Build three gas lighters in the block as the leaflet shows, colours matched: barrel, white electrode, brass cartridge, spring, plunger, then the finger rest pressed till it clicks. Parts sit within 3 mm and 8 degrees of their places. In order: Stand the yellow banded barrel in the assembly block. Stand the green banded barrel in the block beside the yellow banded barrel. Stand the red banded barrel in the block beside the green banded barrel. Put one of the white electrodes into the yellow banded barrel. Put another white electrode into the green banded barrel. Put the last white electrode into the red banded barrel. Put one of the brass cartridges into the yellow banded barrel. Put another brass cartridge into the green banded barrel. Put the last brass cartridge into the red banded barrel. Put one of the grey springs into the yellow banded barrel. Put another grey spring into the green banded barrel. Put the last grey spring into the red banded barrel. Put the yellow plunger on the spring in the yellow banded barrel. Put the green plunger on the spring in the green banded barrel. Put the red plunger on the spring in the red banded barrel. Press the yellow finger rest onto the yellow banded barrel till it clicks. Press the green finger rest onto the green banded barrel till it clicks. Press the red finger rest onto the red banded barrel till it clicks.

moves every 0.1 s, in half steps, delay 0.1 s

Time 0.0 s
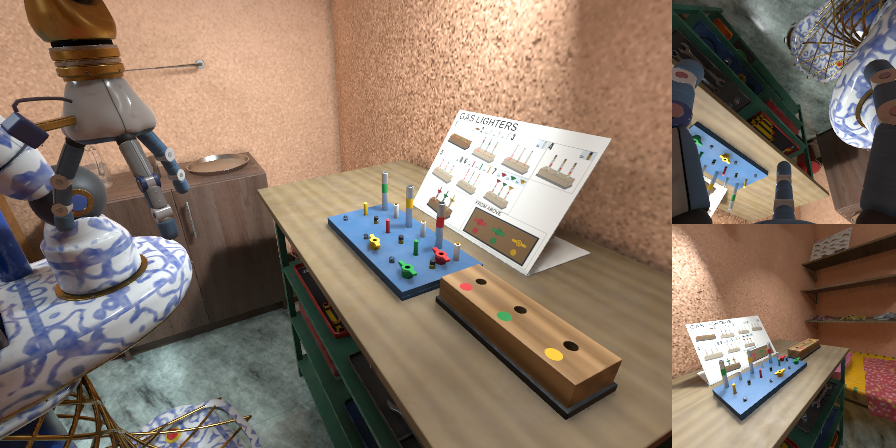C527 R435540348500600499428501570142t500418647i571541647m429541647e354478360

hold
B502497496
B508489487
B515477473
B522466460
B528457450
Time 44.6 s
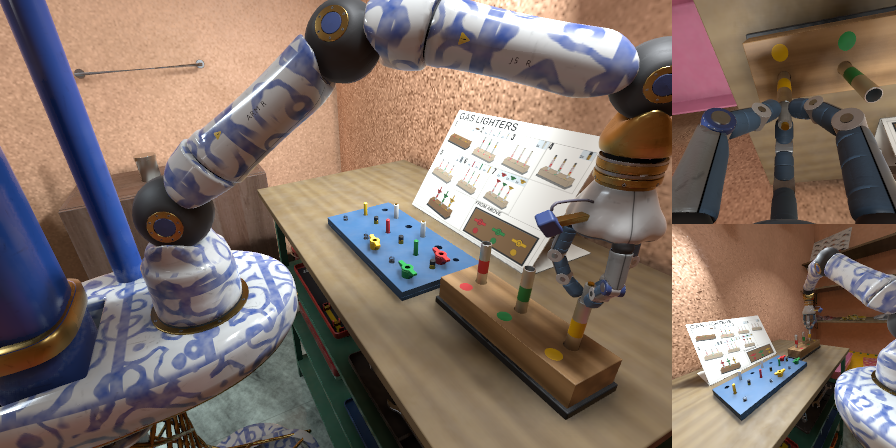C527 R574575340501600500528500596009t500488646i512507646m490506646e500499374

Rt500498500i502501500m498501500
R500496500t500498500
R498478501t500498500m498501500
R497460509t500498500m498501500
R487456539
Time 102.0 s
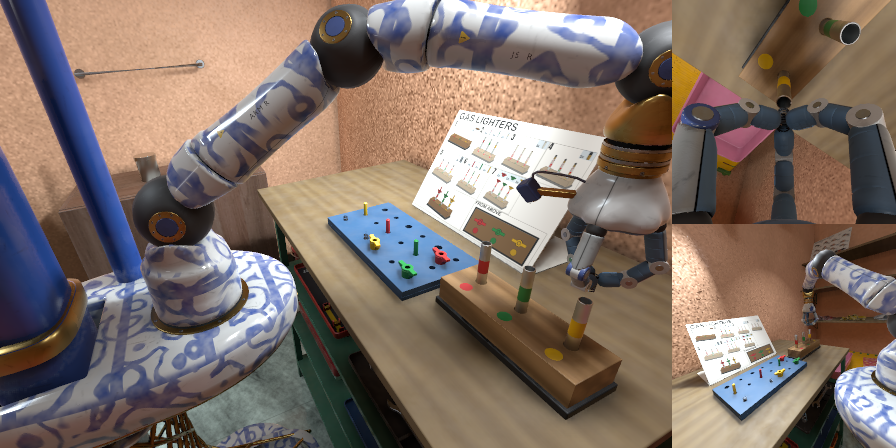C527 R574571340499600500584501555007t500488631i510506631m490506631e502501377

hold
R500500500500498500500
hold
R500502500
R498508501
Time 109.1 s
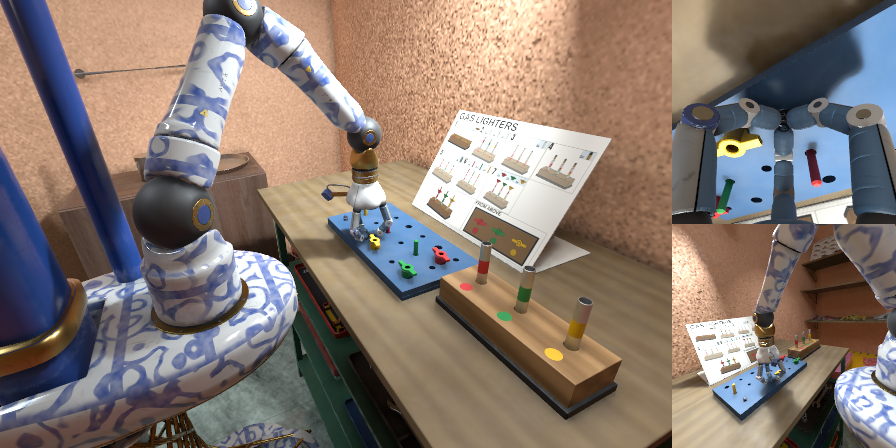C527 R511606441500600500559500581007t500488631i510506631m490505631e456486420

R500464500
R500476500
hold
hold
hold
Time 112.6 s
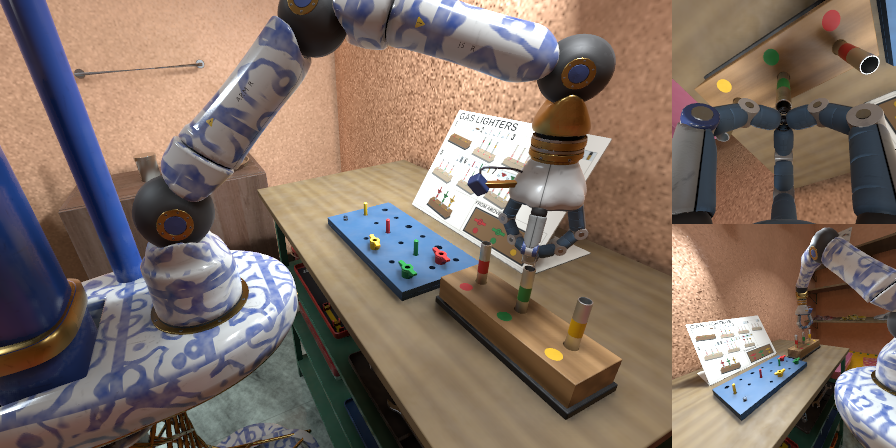C527 R565573359500600501559499581007t500488631i510506631m490505631e491491387

R500510500
R500510500
R500508500
R500508500
R500508500
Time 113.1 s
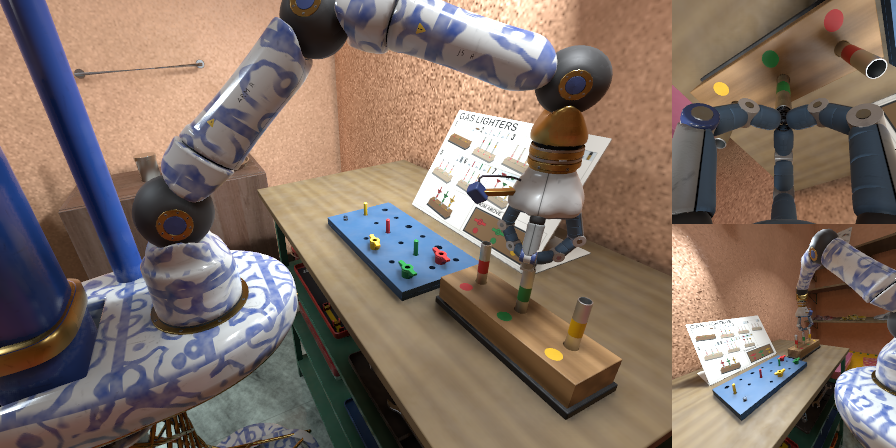C527 R565576359500600501559499581007t500488631i510506631m490505631e492492387

R500508500
hold
hold
hold
R500500500t500502499i496497498m504499498
R500502500t500500499i499500500m501500500
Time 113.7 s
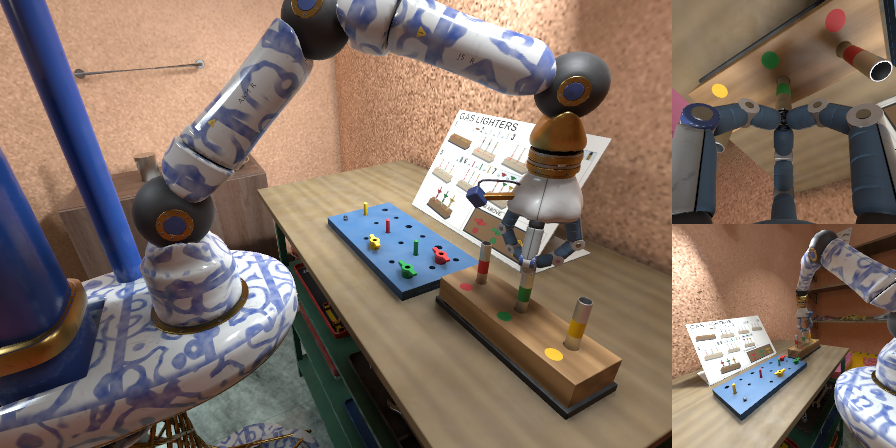C527 R565577359500600501559499581007t500488631i510506631m490505631e492492388

Rt500499500i501500500m499500500
Rt500498500i501501500m498501500
Rt500498500i502501499m498501499
R498496501
R495482508
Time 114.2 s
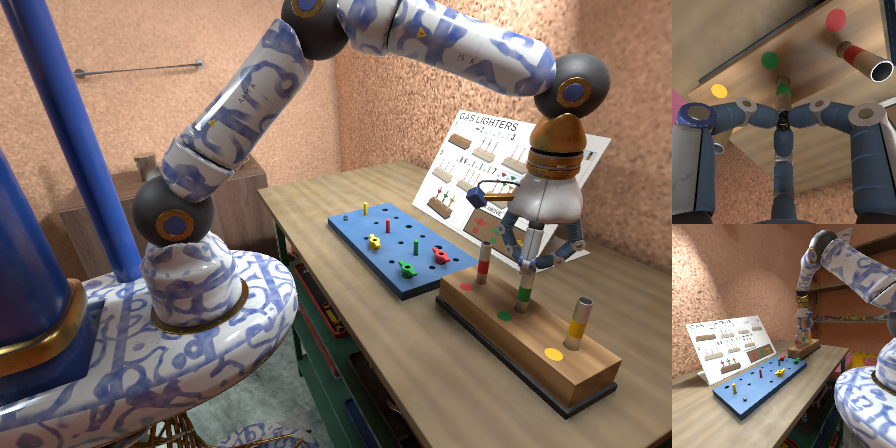C527 R565578359500600501559499581011t500486631i512506632m488506632e492492388

R487468520i502501501m498501501
R471468547t500499501
R456478572t500497501i503502501m496502501
R447492587t500494501i505503501m495503501e442468540
R443504592
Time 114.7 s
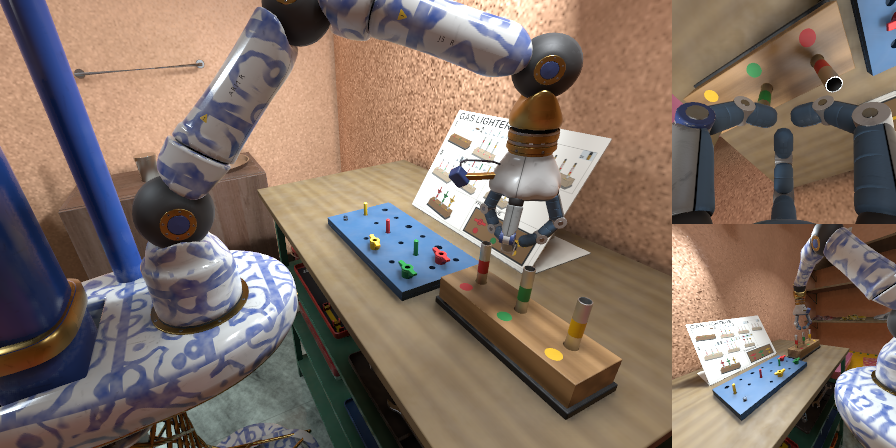C527 R559572368501600501559499581016t500484632i514508632m486508632e484486391

R443514595i503502500
R443518595m499501500
R444520594
R444520594
R443520592499500503500e458494527
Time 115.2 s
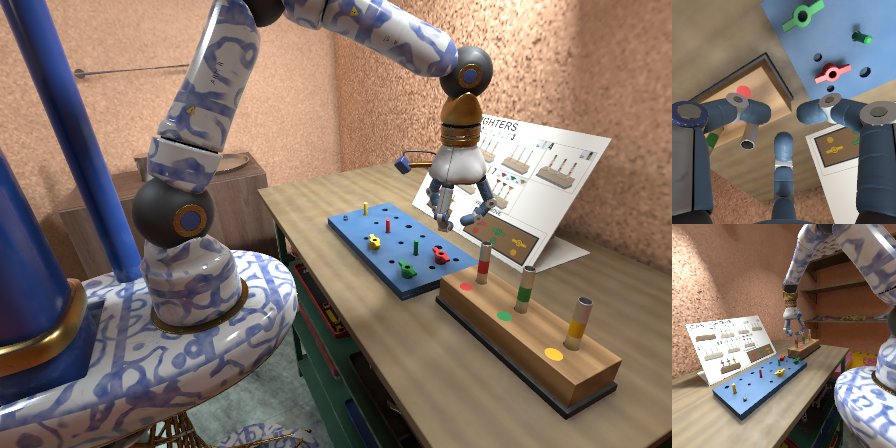C527 R544575394501600500559499581026t500479632i518510633m482510633e469480399

R441520593e459496529
R444520594
R444520594
R444520594
R443520592
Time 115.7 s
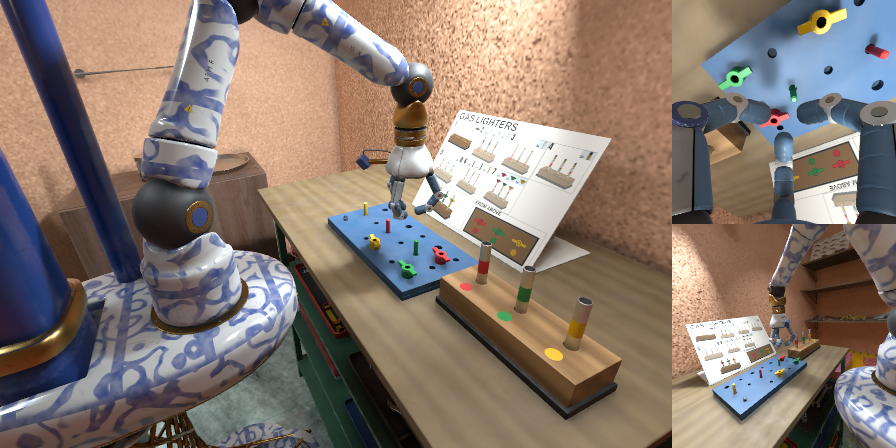C527 R528582421500600500559500581026t500479632i518510633m482510633e457479407

R443520592
R443520595e469512537
R444522594
R445524591
R445526591
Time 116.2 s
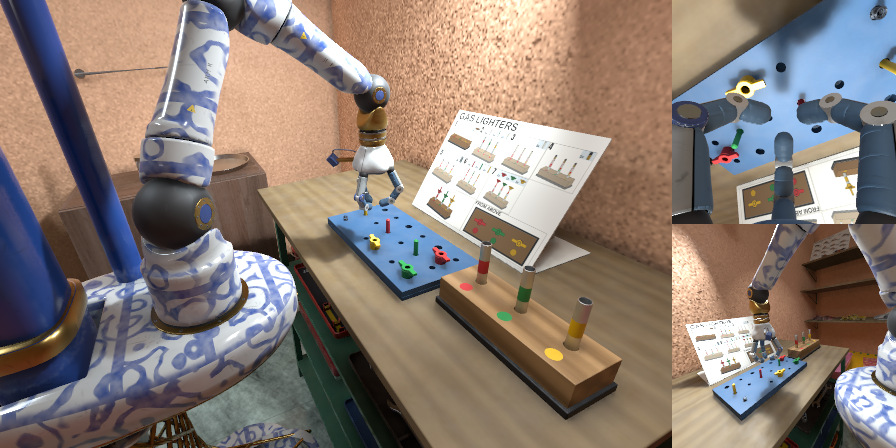C527 R514587444500600500559500581026t500479632i518510633m482510633e451481414

R447528587
R454534576
R462536563
R475536542e490526533
R483534525
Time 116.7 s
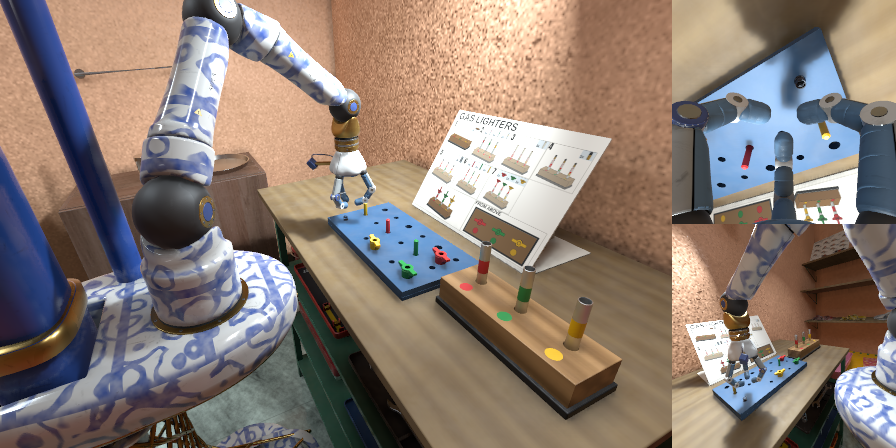C527 R501595465500600500559500581026t500479632i518510633m482510633e447487424

R494520509500500500500
hold
hold
R500500500
R500502500t500503500i498499500m502499500
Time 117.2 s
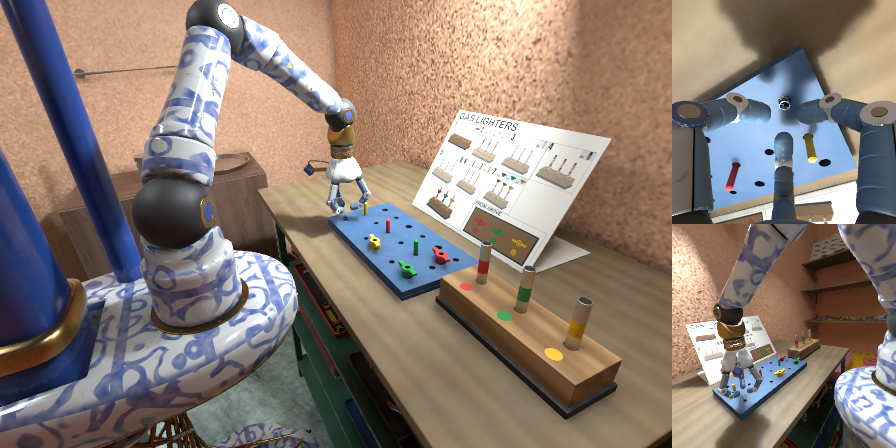C527 R499600468500600500559500581026t500479632i518510633m482510633e446490428

R500516500t500502499i498499499m502499499
R502530499t500504498i495497497m505497497
R502534499t500499500i499500500m501500500
R500530500t500502500i498499499m502499499
R500520500t500500502i500500502m500500502
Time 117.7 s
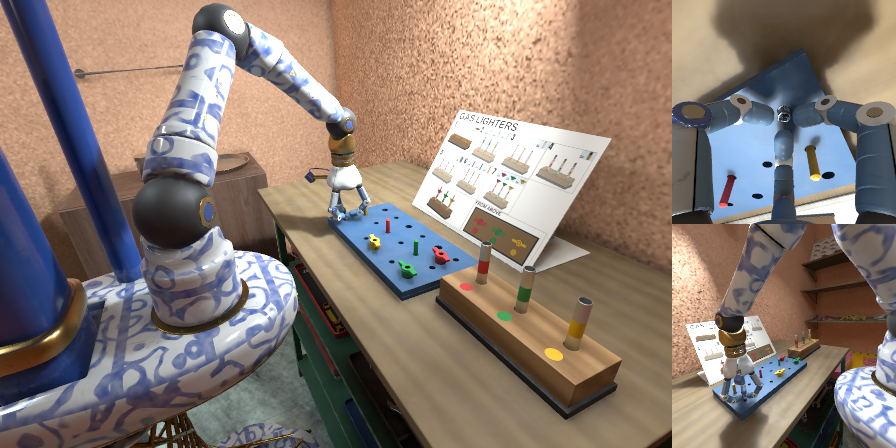C527 R499606468500600500559500581020t500481632i515509631m485509631e447493430

R500510500t500504501i497498501m503498501
Rt500504500
Rt500505500i496498500m504498500
Rt500504500i496498500m504498500
Rt500504500i496498500m504498500
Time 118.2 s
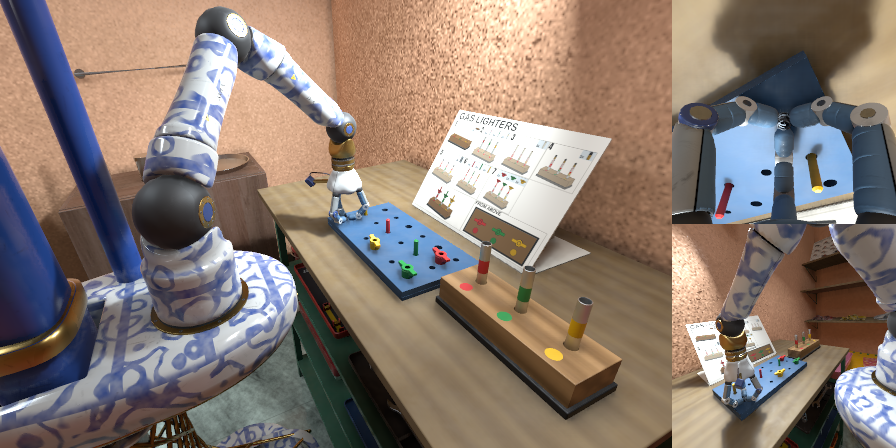C527 R499608468500600500559500581011t500486632i512507632m488507632e448494431

Rt500500499i499499499m501499499
Rt500502498i496498497m504498497
R500498500t500504496i493496494m507496494
R500490500t500506496i492495494m508496494
R500478500t500505497m507496495
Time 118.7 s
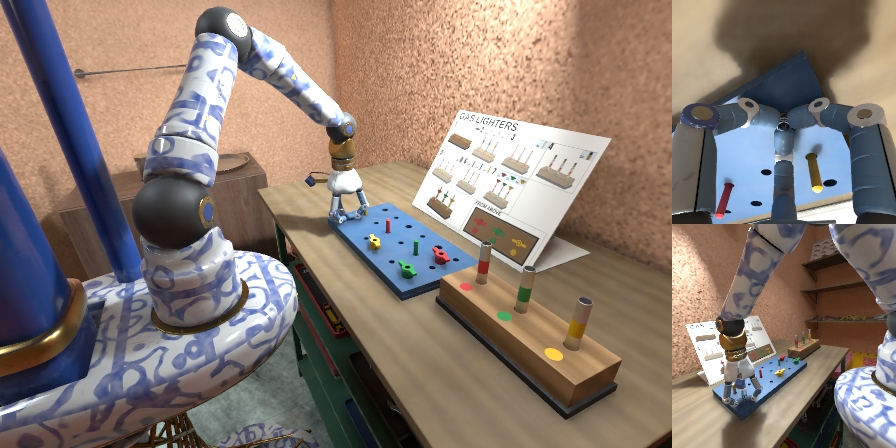C527 R499607468500600500559500581007t500488631i510506631m491505631e448494431

R500470500i493496495
R500464500
R502464499
R500478500
R500492500
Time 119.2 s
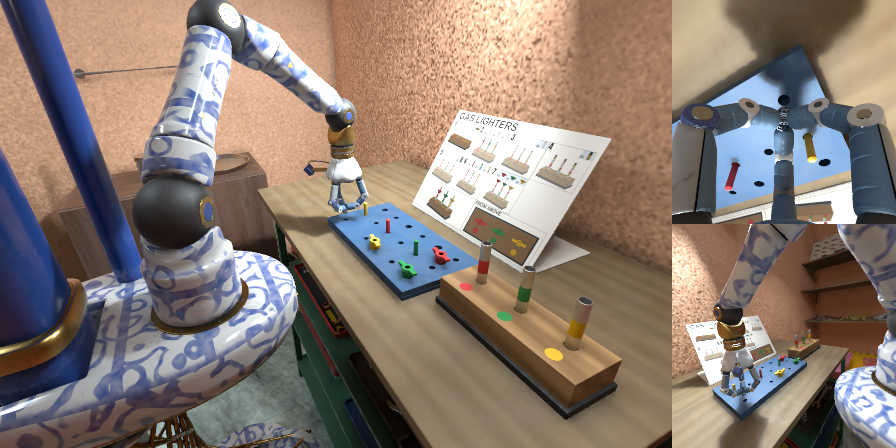C527 R499599468500600500559500581007t500488631i510506631m491505631e446490428

hold
hold
R511494483
R522486464
R537478443e512480475
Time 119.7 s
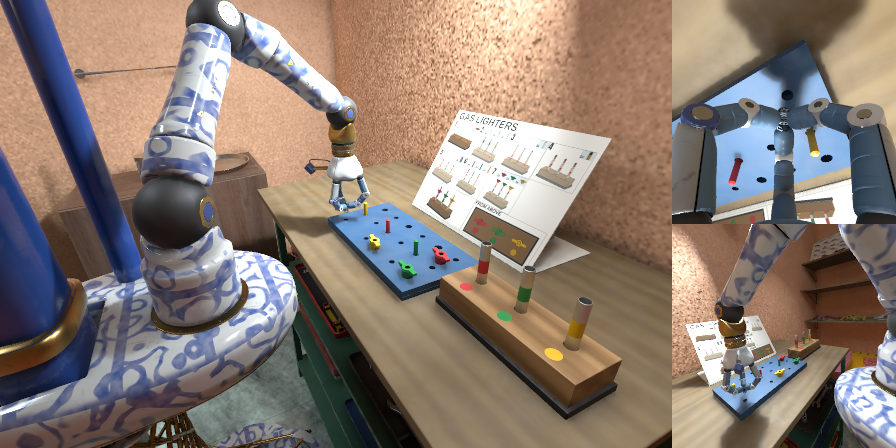C527 R501598466500600500559500581007t500488631i510506631m491505631e446489427

R546472427e516478470
R553466417
R557464412
R556466411
R556466411
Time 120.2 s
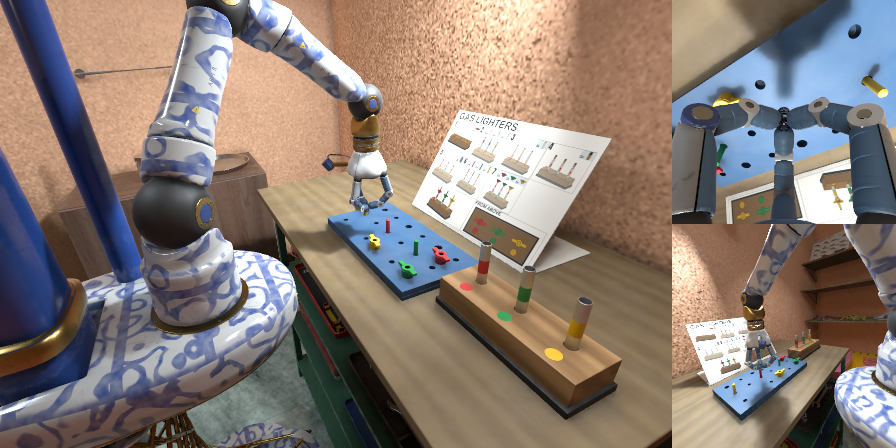C527 R514590446500600500559500581007t500488631i510506631m491505631e452483417

R558464410
R558464410e522490469
R558466410e523494473
R557466412e526496474
R559464411e529498474
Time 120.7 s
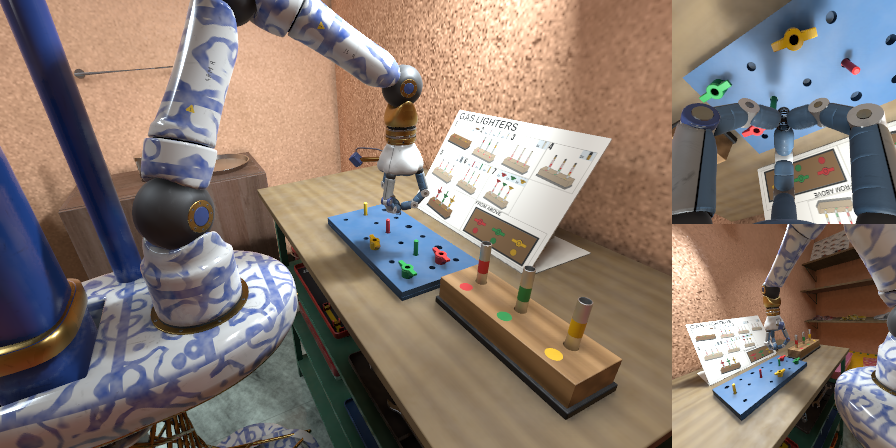C527 R529581422500600500559500581007t500488631i510506631m491505631e458479407

R557466412e531502478
R556466411e533504478
R556466411e538506478
R559470411i493495495m505496496e542510480
R557474412e546516479
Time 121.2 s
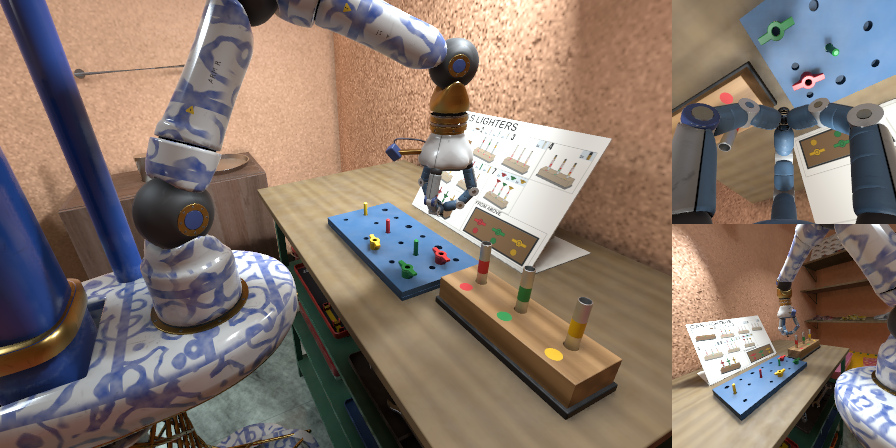C527 R544571398500600500559500580007t500488631i510506631m491505631e467480401

R552484418e545518480
R545494430e543520482
R532508450e535518487
R520520468e524514494
R509514485
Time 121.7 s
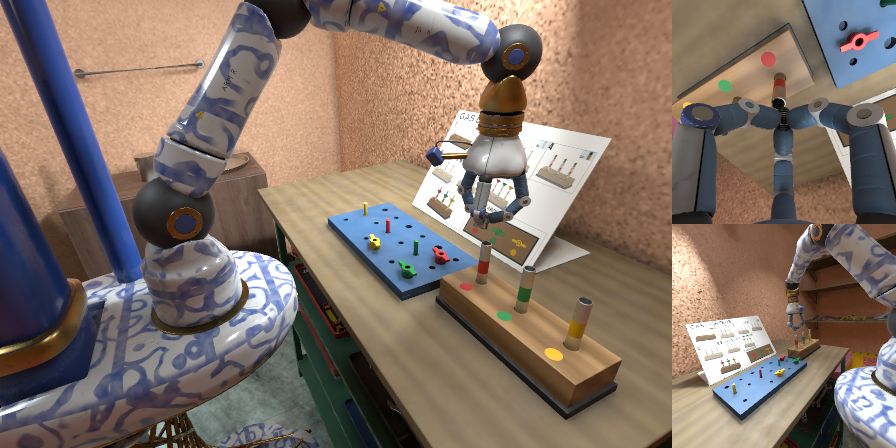C527 R556570380499600500559501581007t500488631i510505631m490505631e479485396

hold
R500500500
hold
R501502502
R501508502
R499516503
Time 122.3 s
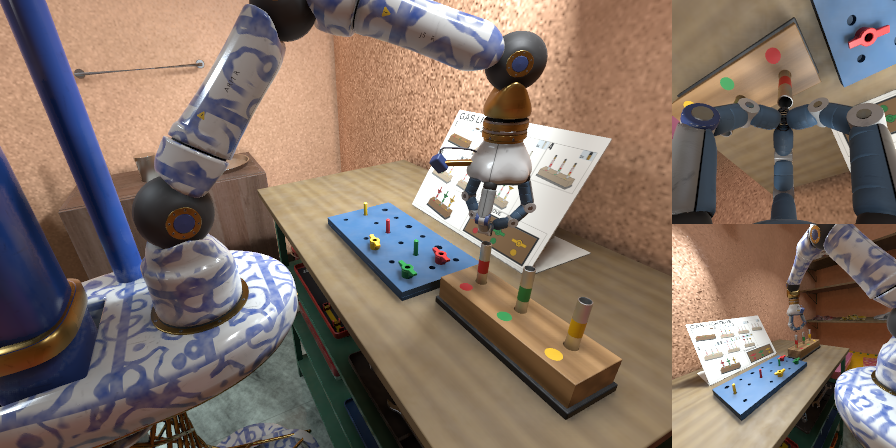C527 R557571378500600500559501580007t500488631i510505631m490505631e481486396

R501516502
R501512502
R500510500
R499510498
R499510498
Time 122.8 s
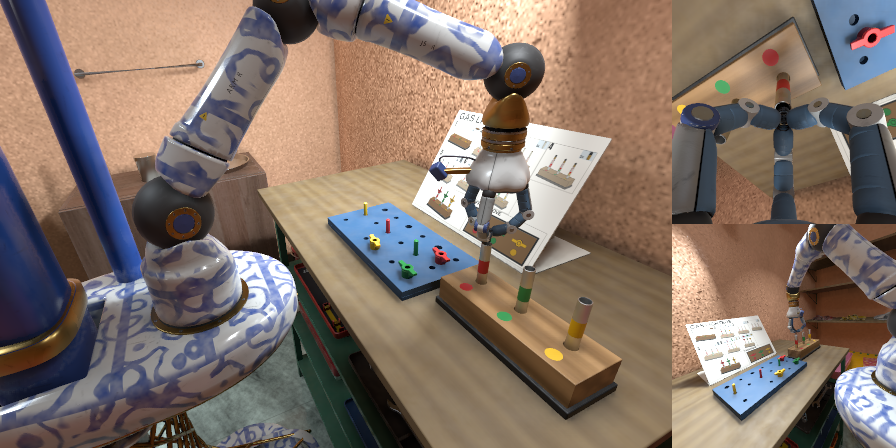C527 R557575379500600500559500580007t500488631i510505631m490505631e482487396

R500510500
R500508500
R500506500
hold
hold
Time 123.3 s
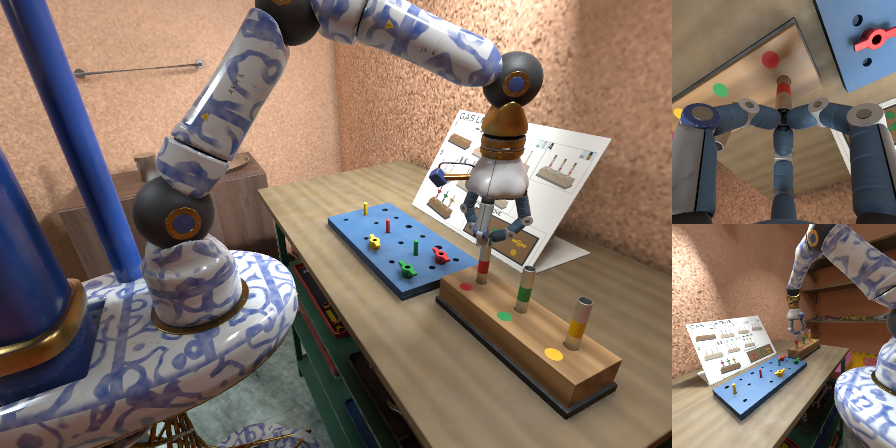C527 R557577379500600500559500580007t500488631i510505631m490505631e482487396

hold
R500500500t500503498i497497497m503499498
R500502500t500500499i499500500m501500500
Rt500499500i501501500m499500500
Rt500498500i501501500m498500500
Rt500498500i502501500m498501500
R500496500t500498500
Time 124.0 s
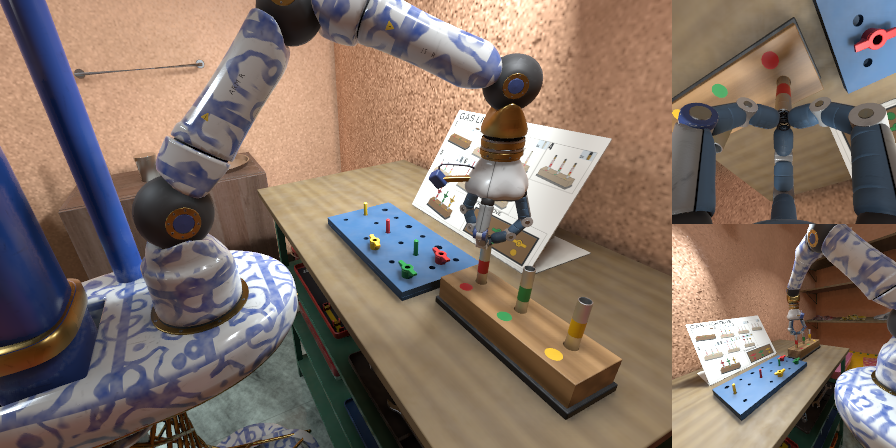C527 R557578379500600500559500580010t500486632i512506632m489505632e483487396

R500484500
R500470500i501501500m498501500
R500466500t500499501m498502501
R500468500
R500480500i501501501
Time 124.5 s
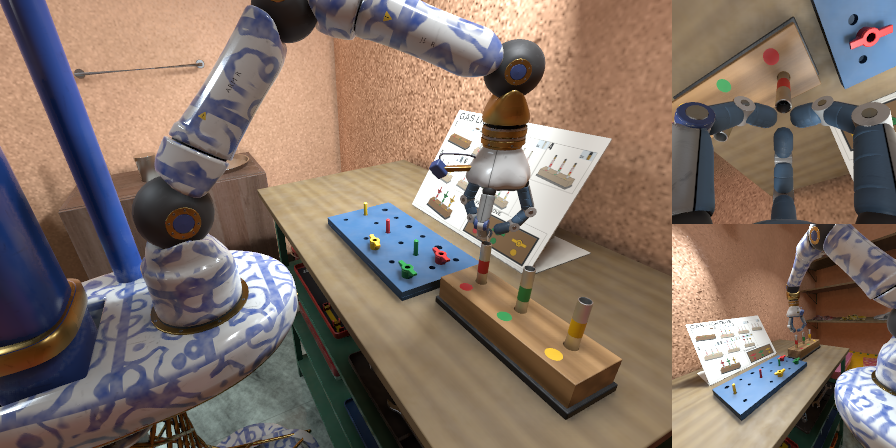C527 R557573379500600500559500580015t500484632i513508632m487507632e481486396

hold
hold
Rm499500500
Rt500492506i507504506m493504506
Rt500472515i524514515m476514515
Rt500453516i541524516m459524516
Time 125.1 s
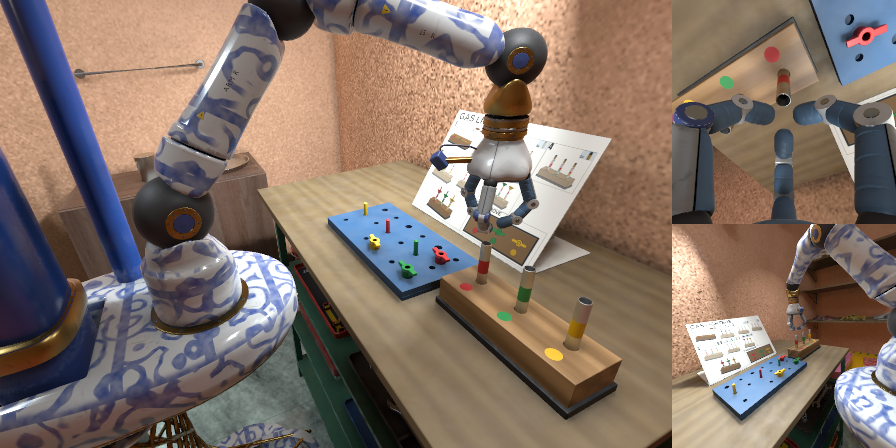C527 R557570379500600500559500580024t500480636i517510636m483510636e480485395

Rt500446508i548528508m452528508
Rt500462500i536521500m464521500
Rt500479496
Rm492504498
Rt500497499
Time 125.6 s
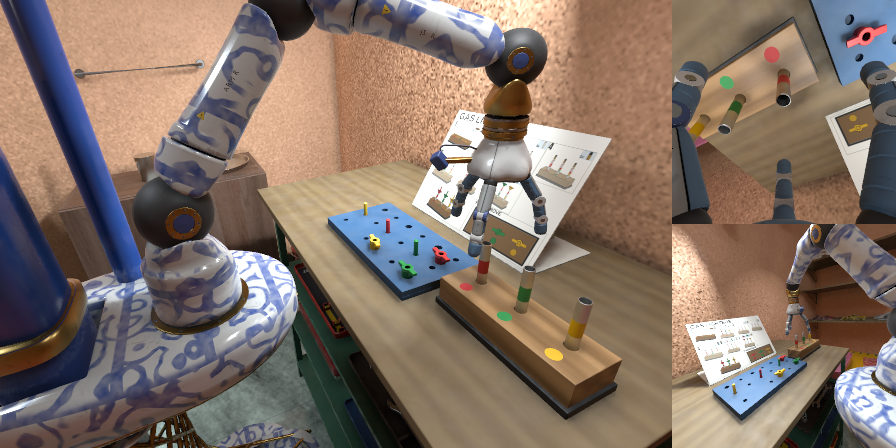C527 R557570379500600500559500580142t500420647i569540648m431540647e480485395

Rt500499500m499500499
R495500510t500514500i496497499m505497499
R486502530i491494499m510494500
R478506547i491495500m510494500
R473508558t500506500i491495500m510494500e472490523
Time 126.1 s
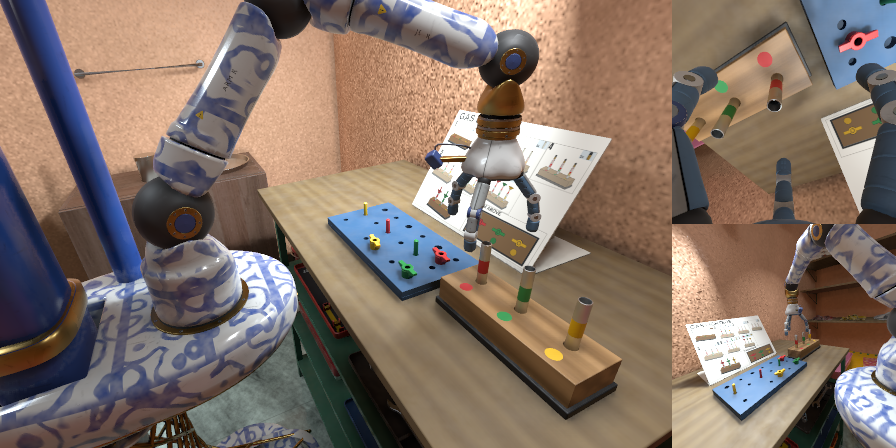C527 R555571383500600500559500580128t500431647i564536647m436536647e479485396

R469508563t500504500i490495500m510495500e469492525
R469508566t500504500i491495500m510495500e469492522
R472508564t500505500i491495500m510495500e474494519
R472506564t500506500i491494500m510494500e474494519
R471508565t500507500i491494500m510494500e476494518
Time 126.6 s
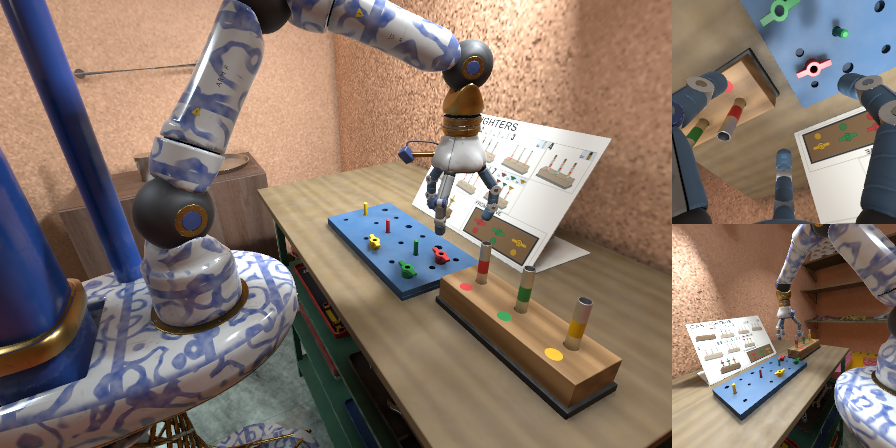C527 R547573400500600499559500580102t500438647i551529647m451529647e472483402

R471508565t500508500i490494500m510494500e476496518
R471508565t500508500i490494500m510494500e478498517
R469508563t500508500i490494500m510494500e478500517
R471508565t500508500i489494500m510494500e479500519
R472508564t500509500i489494500m511494500e482502519
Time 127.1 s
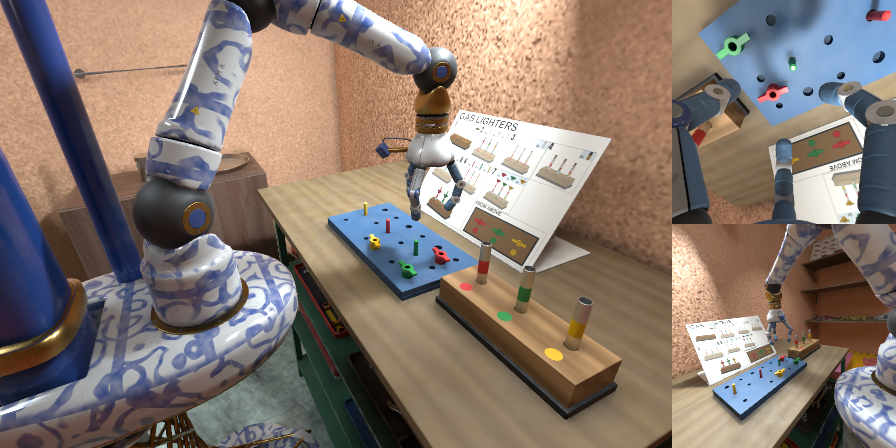C527 R539575417500600499559500580072t500450647i536521647m465520647e465482407

R472508564t500512500i489494500m511494500e482502519
R469508563t500512500i489494500m511494500e482504519
R469508563t500512500i490494500m505497500e483506521
R471508565t500513500i494497500m505497500
R471508565t500513500i496498500m503498500
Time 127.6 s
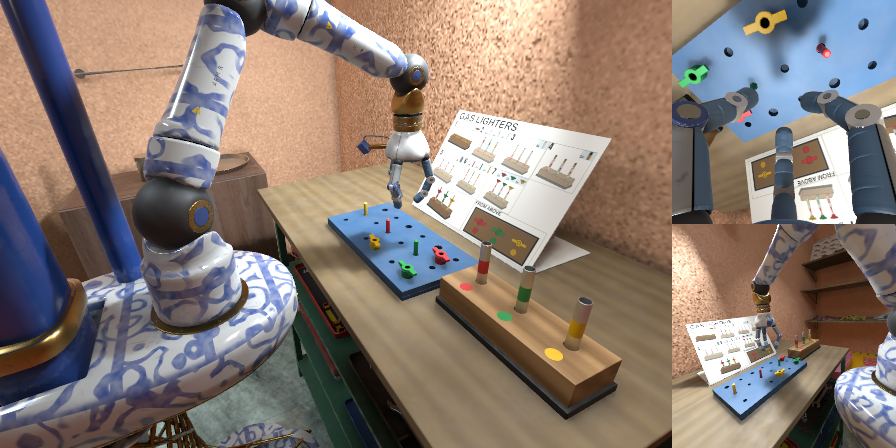C527 R532578434500600499559500580039t500467647i521512647m478513647e460483412

R471508565t500502499i496498498m504497498
R471508565t500504498i491495497m509495497
R472508564t500501500i499499500m501500500
R471510562t500506499i496498499m504498499
R471512562t500509498i493496497m507496497
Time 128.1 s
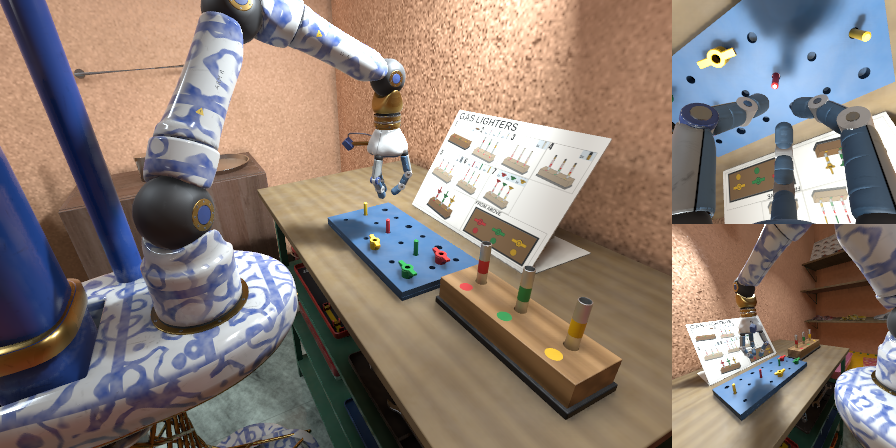C527 R524580451500600499559500580023t500476646i515509646m485509646e457485418

R469514563t500502501i503502501m497501501e485518529
R471516562e486520530
R471520562e489522531
R474524560t500499500m497502501e491524530
R478530547
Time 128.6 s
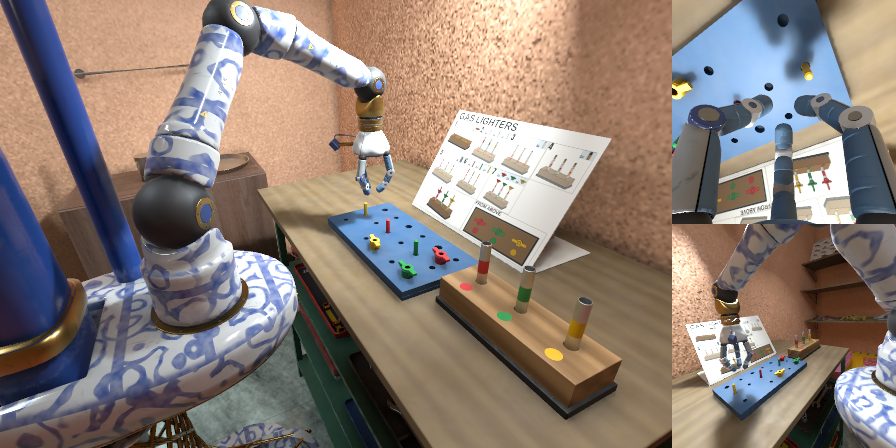C527 R516585468500600499559501580025t500479647i517510647m482510646e453490426

R484534534
R492526517
hold
hold
hold
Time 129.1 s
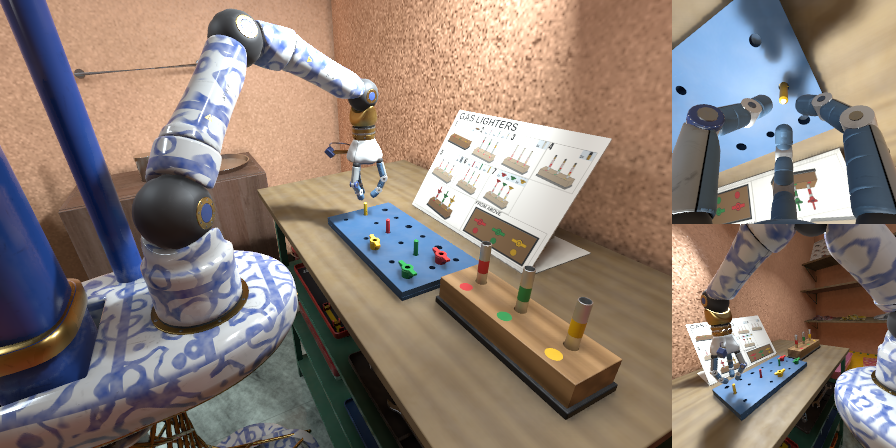C527 R513591474500600500559500581026t500479646i518511647m482510646e453495431

hold
R500512500t500503500i498498500m503499500
R502526499t500503499i496497498m504498498
R502536499t500501500i498499500m502499500
R499536498t500501500i498499500m501499500
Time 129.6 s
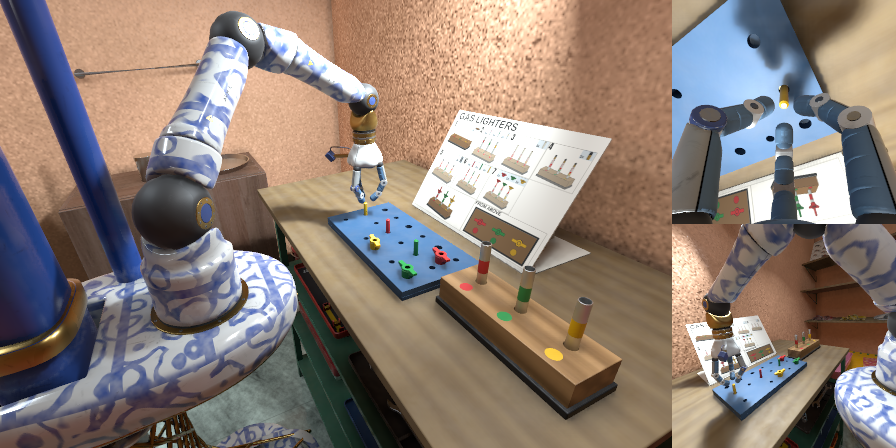C527 R513595474500600500559500580020t500482646i515509646m485509646e454497432

R499530498t500504499i495497498m504497498
R500524500t500504500i497498500m503498500
R500516500i497498501m503498501
R500508500t500503501i498499501
Rt500503501i497498501m503498501
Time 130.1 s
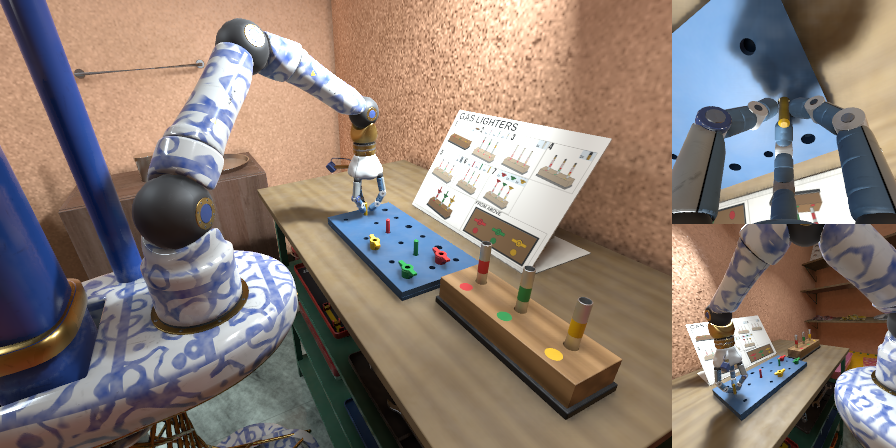C527 R513601474500600500559500581013t500485646i512507647m487507646e455499433

Rt500504501m503498500
Rt500503499i495497498m505497498
Rt500506497i490495495m509495495
R500496500t500504497i492496495m507496496
R500490500
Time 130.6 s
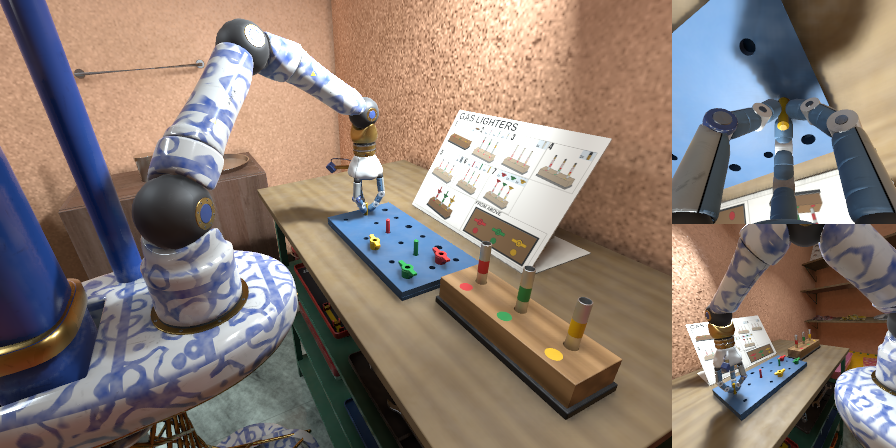C527 R513601474500600500559500581006t500489646i509505647m490505646e455499433

R500480500t500505497i493496496m507496496
R499470498m508496496
R500464500i492495496
R500464500
R500478500t500506497
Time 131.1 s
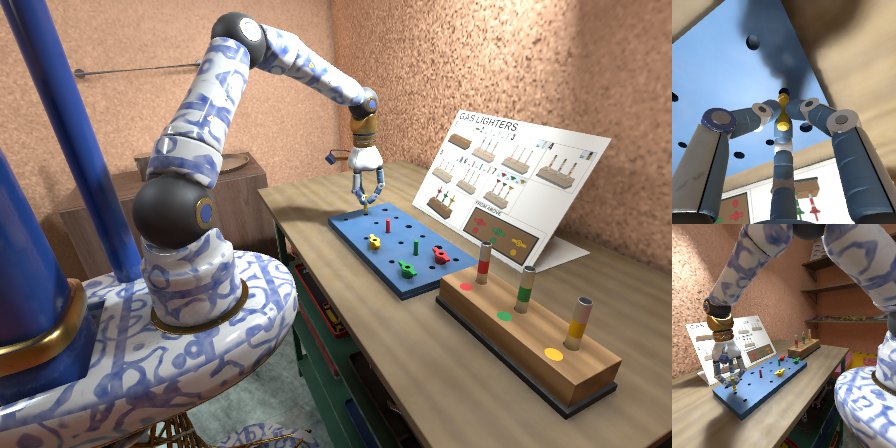C527 R513594474500600500559500581006t500489646i509505646m490505646e454496432

R500490500i491495495
Rm509496495
hold
R502500496t500507497
R509494480i490494494e499494496
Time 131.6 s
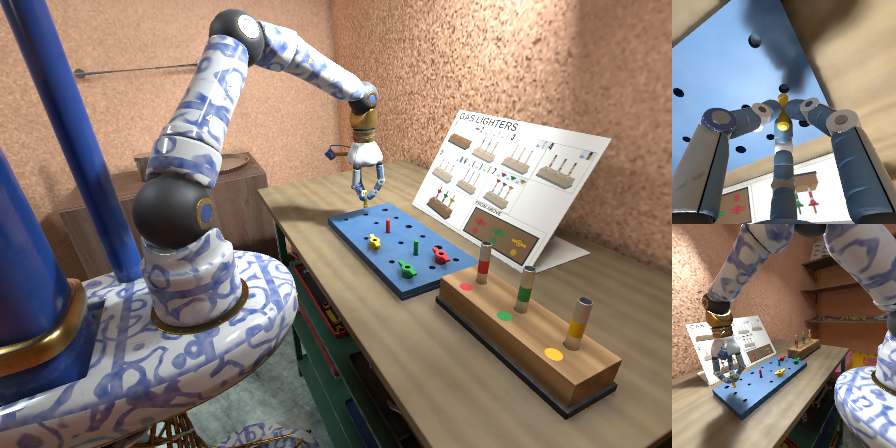C527 R513592474500600500559500581006t500489646i509505646m491505646e454495431

R518488462m509495495e500486486
R527482439e507476474
R535476422m510495495e512470464
R541472409500500500500e515468457
R542472403e517470456
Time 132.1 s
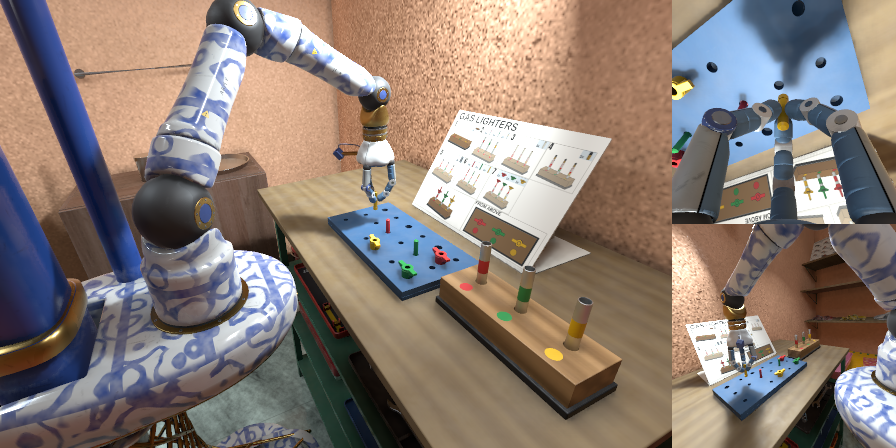C527 R521587457500600500559500581005t500489646i509505646m491505646e456489423

R544470402500500500500e516474459
R545470401
R543470401
R544470399
R544470402
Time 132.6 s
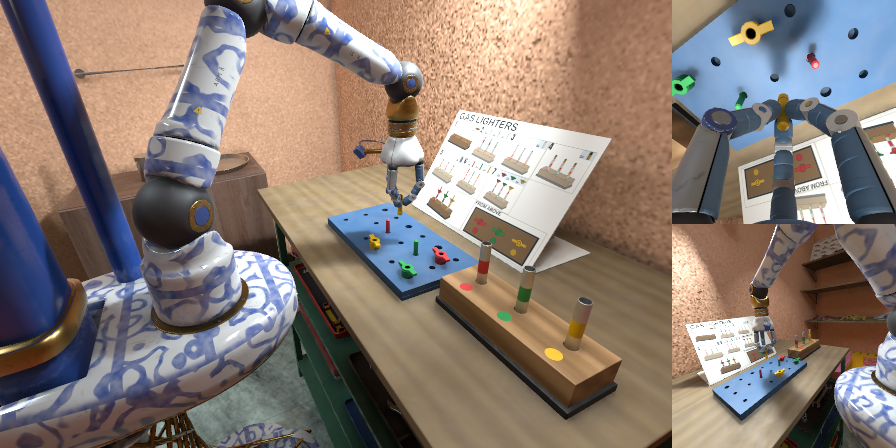C527 R532580433500600501559499581005t500489646i509504646m491505646e460483414

R545470404
R544470402499500498500e521494470
R544472402e522496471
R544472402e526500471
R544470402e532502472
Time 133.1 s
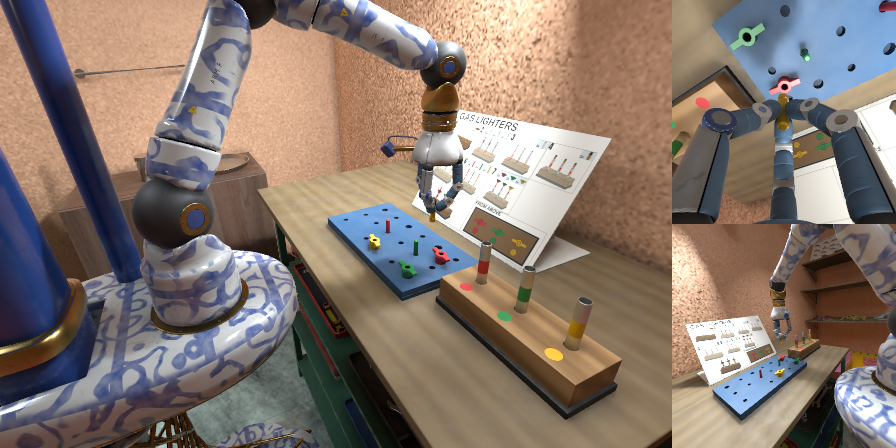C527 R543572407501600501559499581005t500489646i509504646m491505646e466481404

R544470402500500500500e534504471
R544472402e536508472
R545472401e540512469
R544472402499500498500e541514468
R545470401e545518466
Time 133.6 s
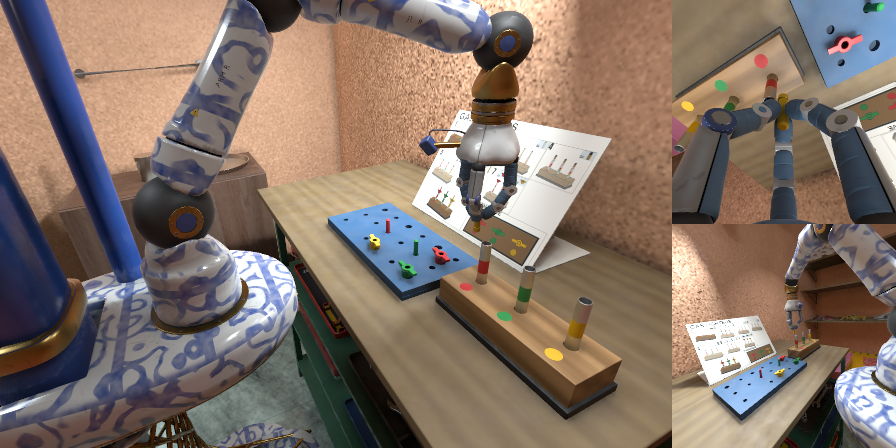C527 R555564381500600501559499581005t500489646i509504646m491505646e476482396

R545472401e547522462
R545474401e551526457
R543476401e552532452
R542482403e550536448
R540490412501500497500e549538447
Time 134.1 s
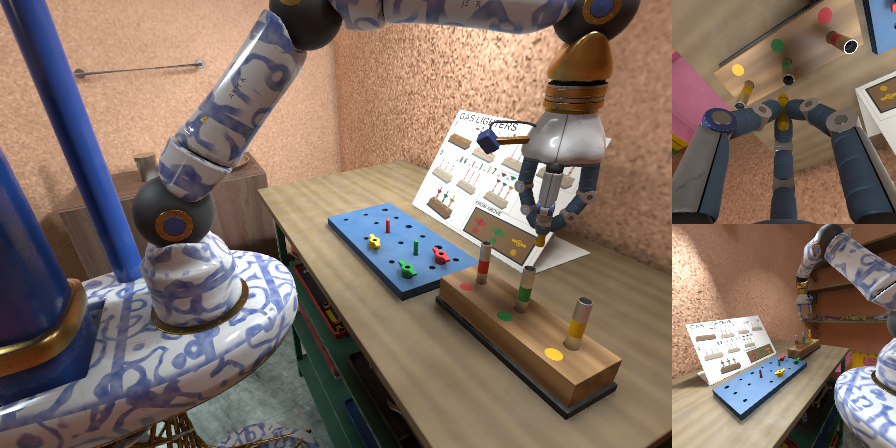C527 R567557354501600501559499581005t500489646i509504646m491505646e489489385

R534510428
R525528443
R514538467
R505538490
R500524500
